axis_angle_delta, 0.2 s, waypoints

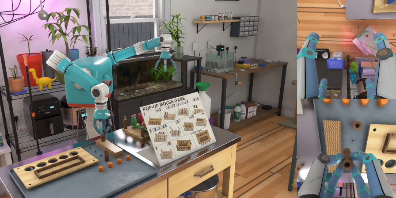R 254 -658 1048, 0 -1 -100, -100 -5 0, 15, tips 0 -16 123, 18 0 124, 0 13 123, -12 0 122. L 541 94 1226, 0 0 -100, 0 -100 0, 126, tips 0 73 123, 73 0 123, 0 -73 123, -73 0 123. Base. Camera 626 -1956 1625, -10 95 -29, 100 10 -2

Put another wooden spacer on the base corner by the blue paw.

right position: 1.9 4.5 1.4; rotation: 0.11 0.11 0.99 3.8; gripper: 0.1; thumb: 0.0 1.0 -0.5; index: -1.8 -0.1 -0.9; middle: 0.2 -1.4 -0.7; ring: 1.1 -0.1 -0.6
left position: 0.0 0.0 0.0
base: 0.0 0.0 0.0
